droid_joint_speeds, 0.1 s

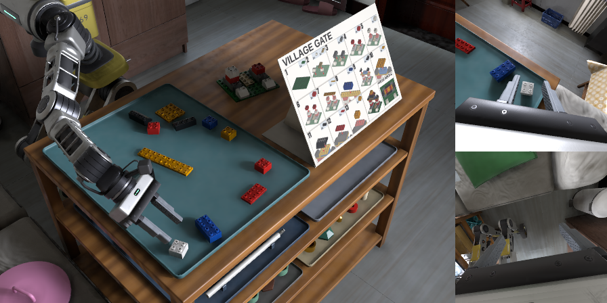R joints 42 98 -23 128 -73 101 -144, 281 -370 898, 0 0 -100, 0 -100 0, 110. L joints 69 47 65 40 100 62 39, 232 873 864, -32 70 -64, 91 41 -1, 46. Torso joints 253. Base. Camera 606 1448 1691, -51 -54 -67, -71 70 -2

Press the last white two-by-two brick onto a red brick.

[0.00, 0.05, -0.10, 0.03, -0.03, -0.11, -0.02, 0.00, -0.08, -0.01, 0.01, 0.01, 0.06, -0.01, 0.02, 0.58, 0.005, 0.000, 0.000, 0.00]
